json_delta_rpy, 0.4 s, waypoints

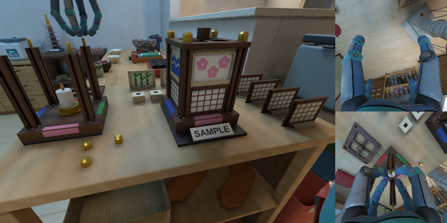R 593 -170 215, 0 2 -100, -87 50 1, 27, tips 0 -20 122, 20 0 122, 0 20 122, -20 0 122. L 337 381 333, 0 0 -100, 0 -100 0, 126, tips 0 73 123, 73 0 123, 0 -73 123, -73 0 123. Base. Head -41 30. Camera 146 -59 227, 66 -57 -50, -65 -76 0

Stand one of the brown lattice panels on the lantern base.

{"right": {"position": {"x": -28.0, "y": -40.5, "z": 37.8}, "rotation": {"roll": -0.3, "pitch": 0.2, "yaw": -16.7}, "grip": 0.23, "thumb": {"thumb_x": 0.0, "thumb_y": -0.4, "thumb_z": 0.6}, "index": {"index_x": 2.1, "index_y": 0.0, "index_z": 1.0}, "middle": {"middle_x": 0.0, "middle_y": 1.8, "middle_z": 1.0}, "ring": {"ring_x": -1.9, "ring_y": 0.0, "ring_z": 1.0}}, "left": {"position": {"x": 0.2, "y": 0.0, "z": -0.2}}}
